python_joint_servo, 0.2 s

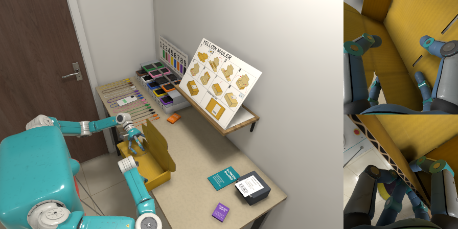R joints 71 44 -66 122 -108 98 -19, 387 -142 870, 15 -7 -99, 30 -95 11, 0, tips 0 -6 117, 25 0 120, 0 3 116, 14 0 118. L joints 34 31 -19 100 -95 68 -152, 493 87 900, 17 -87 -46, -96 -3 -29, 77, tips 0 45 123, 45 0 123, 0 -46 123, -44 0 124. Torso joints 388. Base. Camera 242 -761 1900, 35 67 -65, 89 -46 0
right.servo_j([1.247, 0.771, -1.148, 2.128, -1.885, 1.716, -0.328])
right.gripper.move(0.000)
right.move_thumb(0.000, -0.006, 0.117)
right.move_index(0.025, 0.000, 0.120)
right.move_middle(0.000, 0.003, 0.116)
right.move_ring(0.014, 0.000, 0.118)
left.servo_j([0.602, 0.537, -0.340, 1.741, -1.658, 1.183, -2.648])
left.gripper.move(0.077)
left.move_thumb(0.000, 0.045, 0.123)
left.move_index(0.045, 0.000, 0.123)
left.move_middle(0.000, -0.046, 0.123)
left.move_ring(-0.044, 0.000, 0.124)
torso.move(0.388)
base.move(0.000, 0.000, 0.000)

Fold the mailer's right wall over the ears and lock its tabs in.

right.servo_j([1.253, 0.801, -1.157, 2.122, -1.894, 1.668, -0.527])
right.gripper.move(0.005)
right.move_thumb(0.000, -0.014, 0.121)
right.move_index(0.016, 0.000, 0.121)
right.move_middle(0.000, 0.012, 0.120)
right.move_ring(-0.001, 0.000, 0.122)
left.servo_j([0.591, 0.526, -0.343, 1.719, -1.644, 1.184, -2.678])
left.gripper.move(0.063)
left.move_middle(0.000, -0.038, 0.123)
left.move_ring(-0.066, 0.000, 0.120)
